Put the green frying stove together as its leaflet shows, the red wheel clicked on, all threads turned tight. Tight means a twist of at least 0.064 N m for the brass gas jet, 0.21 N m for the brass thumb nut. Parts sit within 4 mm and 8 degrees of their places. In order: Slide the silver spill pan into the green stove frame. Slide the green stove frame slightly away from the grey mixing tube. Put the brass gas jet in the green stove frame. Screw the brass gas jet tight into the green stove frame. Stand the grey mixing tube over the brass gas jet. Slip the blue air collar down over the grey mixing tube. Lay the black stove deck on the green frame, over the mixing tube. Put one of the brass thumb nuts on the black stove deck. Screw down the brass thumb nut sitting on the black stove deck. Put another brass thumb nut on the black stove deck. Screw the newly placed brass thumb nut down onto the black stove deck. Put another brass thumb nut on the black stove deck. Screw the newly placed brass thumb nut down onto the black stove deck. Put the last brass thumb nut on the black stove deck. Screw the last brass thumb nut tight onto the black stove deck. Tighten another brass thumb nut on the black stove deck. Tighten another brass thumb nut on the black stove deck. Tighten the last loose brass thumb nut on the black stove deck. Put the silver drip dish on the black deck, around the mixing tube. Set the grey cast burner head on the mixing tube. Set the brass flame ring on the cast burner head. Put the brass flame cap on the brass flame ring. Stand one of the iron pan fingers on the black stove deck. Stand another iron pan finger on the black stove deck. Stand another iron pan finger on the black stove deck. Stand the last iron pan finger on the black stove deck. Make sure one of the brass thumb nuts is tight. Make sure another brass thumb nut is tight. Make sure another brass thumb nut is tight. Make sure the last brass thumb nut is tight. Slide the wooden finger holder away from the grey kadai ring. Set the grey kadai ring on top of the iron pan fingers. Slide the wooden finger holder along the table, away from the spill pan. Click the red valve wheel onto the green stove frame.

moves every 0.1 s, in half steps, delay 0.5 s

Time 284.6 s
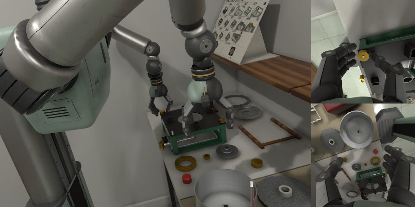C523 R525590403500600500400500508099t500441645i523558647m500558647r477558647e513481338 L487634535500600500600500497037t500528645i523475646m500474647r477476646e431519558

L498498498500392500500e500512502
L500498498500392500500
L508498499500392498500m500503499
L516498499500390496500
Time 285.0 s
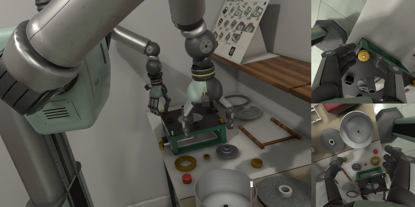C523 R525590403500600500400500508099t500441645i523558647m500558647r477558647e513481338 L487634535500600500563500577035t500527645i523475646m500474647r477475646e431519558

L524498500502390496500m500504499
L528500504504388496500e506512502
L504502502500392500500m500501500
L496498500500390500500m500499501
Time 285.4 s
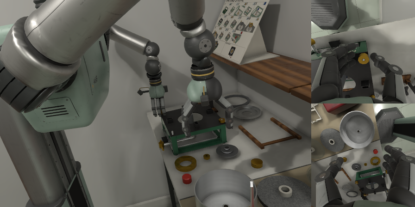C523 R524590403501600500400501507099t500441645i523558647m500558647r477558647e513480339 L484634535498600499487500599037t500527645i523475646m500473647r477474646e430520558

L492498499500398500500i500498501
L494498498500438500500r500500501
L498498498500478500500i500499500m500499500
hold
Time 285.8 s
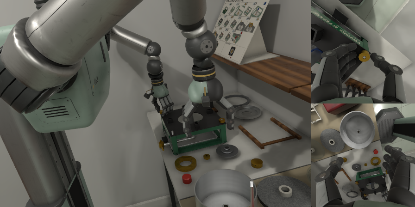C523 R526591403500600500400500508099t500441645i523558647m500558647r477558647e513481339 L489634535500600500419500559033t500527645i523476646m500476646r477475646e430521558

hold
L498500500502502500500t500498500i500502500m500502500r500502500
L494500500502504500500t500495500i500505500m500505500r500505500
L492498501500506500500t500495500
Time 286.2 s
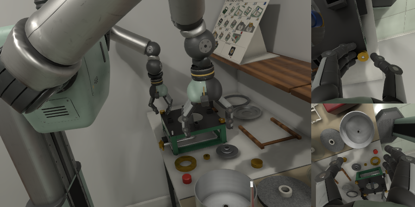C523 R525590403501600501400501508099t500441645i523558647m500558647r477558647e513480338 L487634535500600500401500513034t500527645i523475647m500475647r477474647e430521558

L494500500500508500500t500495500i500505500m500505500r500505500
L496500500500510500500t500495500i500505500m500502500r500505500
L496498498500520500500t500495500i500505500m500501500r500505500
L498500500500556500500t500499500i500500499r500501500
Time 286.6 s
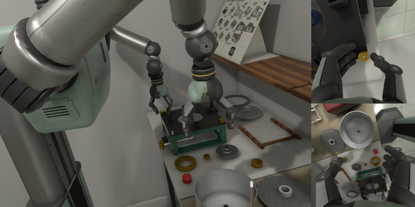C523 R525590403500600501400500508099t500441645i523558647m500558647r477558647e513480339 L488634536500600500401500514032t500526645i523476647m500476647r477477647e430521558

L498500500500594500500t500495498i500501499m500504499r500501499e504506502
L498500500500610500500t500491496i500503499m500507498r500503498
L498500500502614500500t500488495i500505499m500508498r500505498
L498498498502614502500i500504499
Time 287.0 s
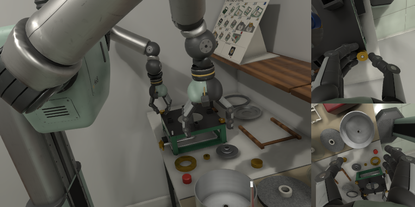C523 R525590403500600501400500508099t500441645i523558647m500558647r477558647e513480339 L487634536500600500403500524025t500520645i523482647m500478647r477483647e429521558

L500498498502616502500t500489496i500503499m500510498r500503499
L500500498500616500500e506506502
L498500496500614500500i500502500r500502500
L498500496502614500500
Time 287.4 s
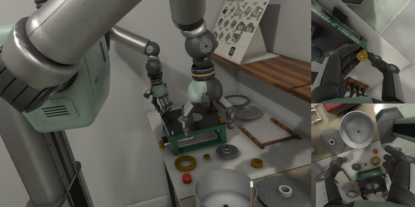C523 R525590403500600500400500508099t500441645i523558647m500558647r477558647e513480339 L487634536501600500447500585023t500519644i523484645m500478646r477486645e429520558

L498500496502614500500
L498500496502614500500
L498500496502614500500e504504500
L498498496502616500500m500512497
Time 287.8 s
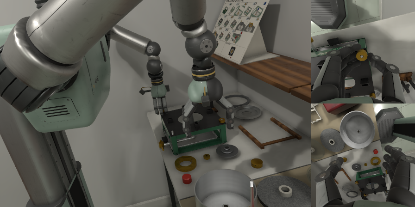C523 R525590403500600501400500508099t500441645i523558647m500558647r477558647e513480339 L488634536500600499520501598022t500518644i523487645m500478647r477488644e430520558

L496498496500614500500
L496500496500614500500
L496500498502612500500t500491497m500511497
L496500498502614500500e502502502
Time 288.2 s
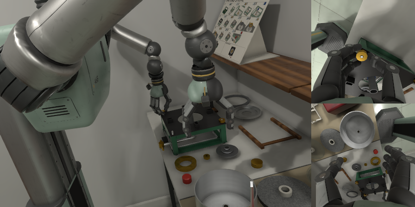C523 R525590403500600501400500508099t500441645i523558647m500558647r477558647e513481338 L488634536500600500592500539022t500517644i523488645m500477647r477489645e432519558

L496500498500614500500
L496500498500614500500
L496500498500606500500
L498500500500566500500
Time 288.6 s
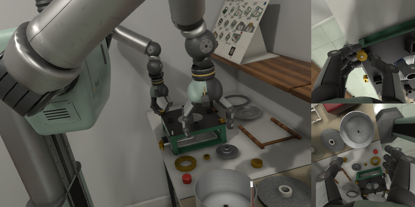C523 R525590403500600501400500508099t500441645i523558647m500558647r477558647e512481338 L488634535500600500589500455022t500518644i523488645m500478647r477490645e432519558

L498500500
hold
hold
L498500500502500500500t500496499m500506499
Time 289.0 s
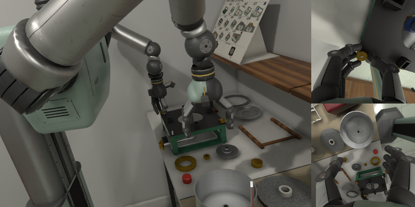C523 R525590403500600500400500508099t500441645i523558647m500558647r477558647e513481339 L488634535500600500525500403022t500518644i523488645m500478647r477490645e433518558

Lt500499500m500501500
L498500502t500501500i500499500m500499500r500499500
hold
L498500504t500501500i500498500m500499500r500498500
L498496504t500501500i500498500m500498500r500498500
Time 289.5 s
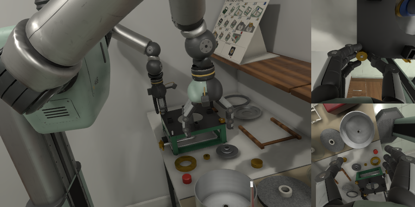C523 R525590403500600501400500508099t500441645i523558647m500558647r477558647e513481339 L488634535500600500516500401023t500518644i523488645m500478647r477490645e433518558

L498474504t500505500i500494501m500495500r500494501
L498454502t500508499i500489501m500494499r500488501e476492498
L498464498t500508499i500489501m500496499r500488501e484498497
L498486496t500505500m500499499r500490501
